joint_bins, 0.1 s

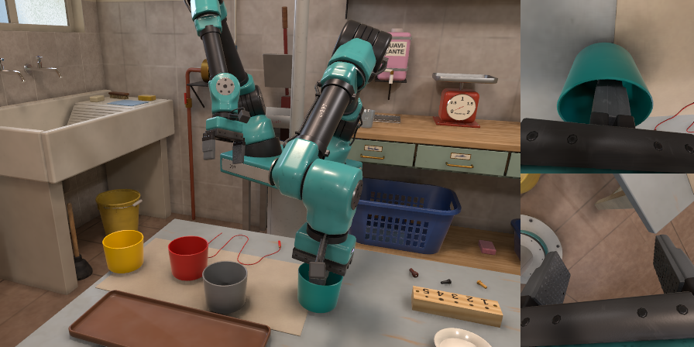R joints -34 36 133 -107 13 -130, 469 110 147, 32 29 -90, 95 -11 30, 94. L joints 21 47 76 -17 52 2, 664 542 39, 1 -9 -100, 24 -97 9, 0. Camera 1199 851 454, -73 -61 -32, -65 76 1

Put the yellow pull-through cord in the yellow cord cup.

128 128 128 128 128 128 255 126 121 133 125 125 132 0
